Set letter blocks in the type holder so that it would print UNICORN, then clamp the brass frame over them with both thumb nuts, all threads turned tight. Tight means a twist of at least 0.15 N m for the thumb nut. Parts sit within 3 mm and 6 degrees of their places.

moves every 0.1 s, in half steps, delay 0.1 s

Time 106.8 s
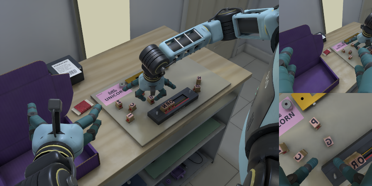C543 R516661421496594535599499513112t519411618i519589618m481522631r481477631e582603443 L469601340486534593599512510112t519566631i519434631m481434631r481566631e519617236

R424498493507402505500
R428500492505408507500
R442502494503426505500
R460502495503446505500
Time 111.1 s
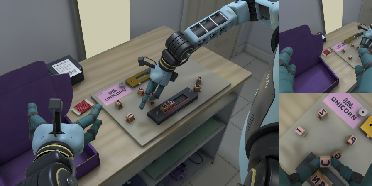C543 R517658419459591501503500600112t519411618i519589618m481516631r481484631e606588452 L469601340486534593599512510112t519566631i519434631m481434631r481566631e519617236

R601500503500402502500
R589498501500414502500
R567500501498438500500
R542504501498460500500
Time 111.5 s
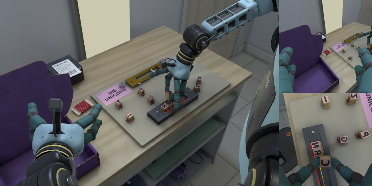C543 R534658419463591480451499587112t519411618i519589618m481516631r481484631e622580450 L469601340486534593599512510112t519566631i519434631m481434631r481566631e519617236

R522514500
R510524500500490498500
R504528499
R502524498
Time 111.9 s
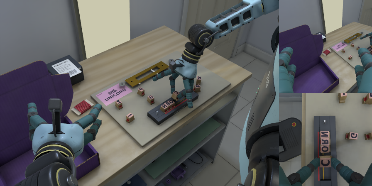C543 R539660419468591473436500577112t519411618i519589618m481516631r481484631e624579450 L469601340486534593599512510112t519566631i519434631m481434631r481566631e519617236

R502516498500500500500
hold
hold
hold
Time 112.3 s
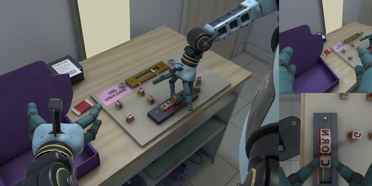C543 R539663419468591473436500577112t519411618i519589618m481516631r481484631e624579450 L469601340486534593599512510112t519566631i519434631m481434631r481566631e519617236

hold
R498500498
R495502495502500500500
R493504495
R495506495
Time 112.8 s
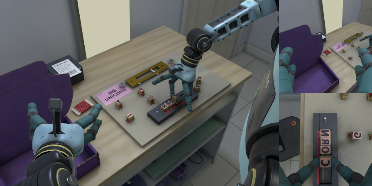C543 R539663419468591473436500577112t519411618i519589618m481516631r481484631e623580450 L469601340486534593599512510112t519566631i519434631m481434631r481566631e519617236

R497508495
R501510496
R500512498
R500514498
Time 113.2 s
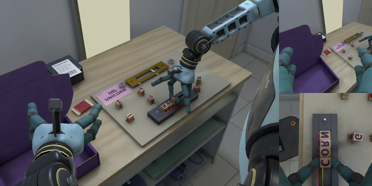C543 R538665419468591474436499577112t519411618i519589618m481516631r481484631e622581450 L469601340486534593599512510112t519566631i519434631m481434631r481566631e519617236

R500512498
R500510498
hold
R500502498
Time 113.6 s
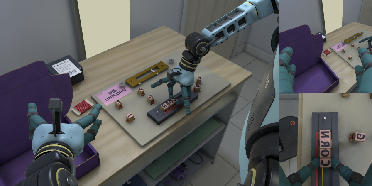C543 R538667419468591474436499577112t519411618i519589618m481516631r481484631e621582450 L469601340486534593599512510112t519566631i519434631m481434631r481566631e519617236

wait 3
Rm500506500r500494500
Rm500508500r500492500
Rm500507499r500493499
Rm500507500r500493500
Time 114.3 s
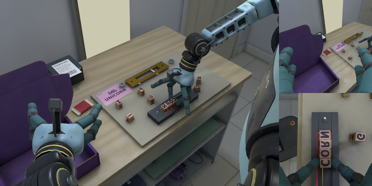C543 R538667418468591474436499577112t519411618i519589618m481519631r481480631e621582450 L469601340486534593599512510112t519566631i519434631m481434631r481566631e519617236

Rm500502500r500498500
Rm500500501r500501501
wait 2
Rm500499500
hold
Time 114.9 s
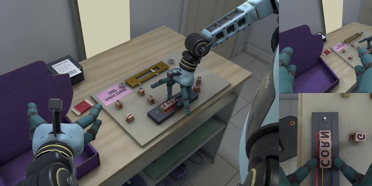C543 R538667418468591474436499577112t519411618i519589618m481523631r481477631e621582450 L469601340486534593599512510112t519566631i519434631m481434631r481566631e519617236

hold
R502490498
R500480498500502500500
R494468497500506500500
R487464496500516500500
R466472488500536500500
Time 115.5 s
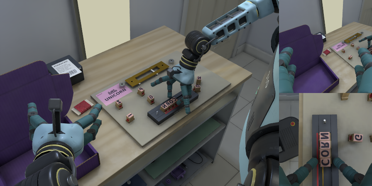C543 R537664418467591474437499578112t519411618i519589618m481523631r481477631e622581450 L469601340486534593599512510112t519566631i519434631m481434631r481566631e519617236

R443482480500556500500
R421492474500578500500e427536510
R410496470500592500500
R404498467500600502500
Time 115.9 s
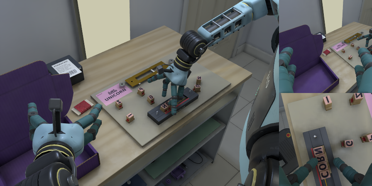C543 R528662416462591485464500593112t519411618i519589618m481523631r481477631e617584451 L469601340486534593599512510112t519566631i519434631m481434631r481566631e519617236

R400496466500602502500
R400496466500604502500
R402496467502604502500
R408498466502602502500
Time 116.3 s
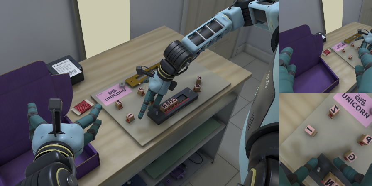C543 R512661411460592507518500598112t519411618i519589618m481523631r481477631e599593450 L469601340486534593599512510112t519566631i519434631m481434631r481566631e519617236

R416500467502594502500
R434502472502576502500
R453502480502556500500
R474502487500532500500
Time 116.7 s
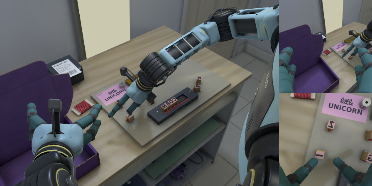C543 R499662407468591526562500578112t519411618i519589618m481523631r481477631e578603442 L468601340486534593599512510112t519566631i519434631m481434631r481566631e519617236

R489502494500516500500
R498500498
hold
hold
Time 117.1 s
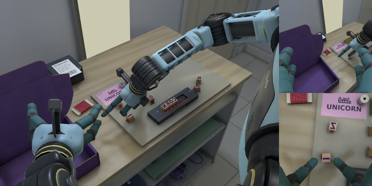C543 R497662406471591529570500571112t519411618i519589618m481523631r481477631e573605438 L469601340486534593599512510112t519566631i519434631m481434631r481566631e519617236

hold
hold
R502500502
hold
hold
R504500503
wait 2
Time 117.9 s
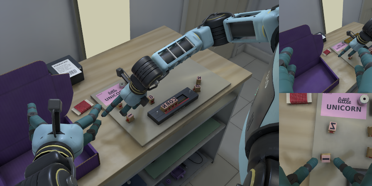C543 R497662406471591529570500571112t519411618i519589618m481523631r481477631e573605438 L469601340486534593599512510112t519566631i519434631m481434631r481566631e519617236

hold
R502508498
R500518498
R500530498
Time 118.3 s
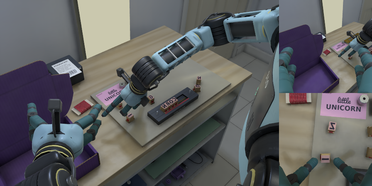C543 R497663406471591529570500571112t519411618i519589618m481523631r481477631e573605438 L469601340486534593599512510112t519566631i519434631m481434631r481566631e519617236

R502536500
R504534501
R502526500
R502516498
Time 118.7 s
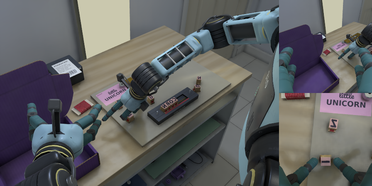C543 R497668406471591529570500571112t519411618i519589618m481523631r481477631e573607437 L469601340486534593599512510112t519566631i519434631m481434631r481566631e519617236

hold
hold
R502500500
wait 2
Rm500493501r500507501
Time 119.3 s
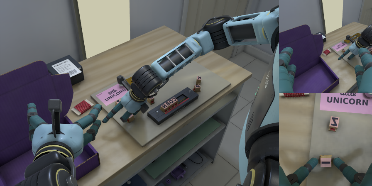C543 R497670406471591529570500571112t519411618i519589618m481523631r481477631e573607436 L469601340486534593599512510112t519566631i519434631m481434631r481566631e519617236

Rm500488497r500512497
Rm500488497r500513497
Rm500487496r500513496
Rm500486495r500514495
hold
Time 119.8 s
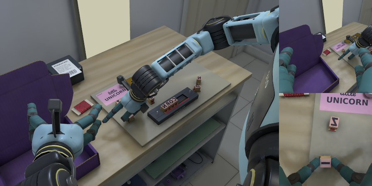C543 R497670406471591529570500571112t519411618i519589618m481516631r481484631e573607436 L469601340486534593599512510112t519566631i519434631m481434631r481566631e519617236

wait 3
R502488500
R502476500
R502456500
R504442501
R510440504500494500500
